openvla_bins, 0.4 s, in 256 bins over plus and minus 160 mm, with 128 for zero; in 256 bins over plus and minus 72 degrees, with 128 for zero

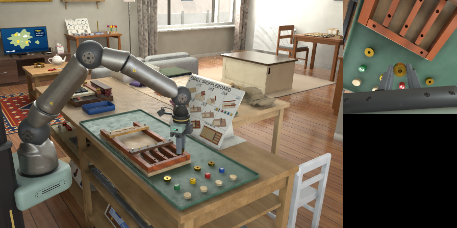R 38 142 1339, 0 94 34, 37 -32 87, 25. Base. Camera 693, 0 -94 -34

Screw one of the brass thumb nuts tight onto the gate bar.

111 88 187 128 80 111 0 128 128 128
